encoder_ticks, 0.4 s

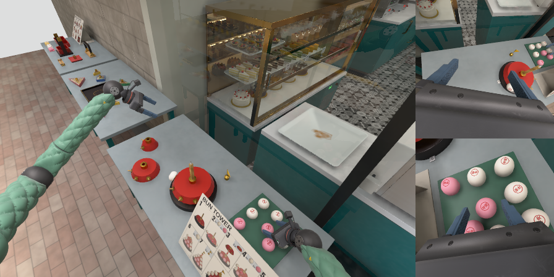R joints 70 60 -94 100 -79 33 -37, 797 -281 63, 31 59 -75, 89 -46 0, 70. L joints 46 50 -19 90 -98 75 -27, 913 455 373, 54 -54 -64, -71 -71 0, 110. Torso joints 733. Base. Camera 313 -254 998, 61 39 -69, 53 -85 -1
2844,2732,980,3182,1144,2424,1631,70,2572,2612,1830,3073,936,2905,1738,110,733,0,0,2048

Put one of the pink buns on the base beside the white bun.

2838,2715,963,3165,1141,2400,1629,70,2572,2611,1830,3072,936,2905,1737,110,733,0,0,2048
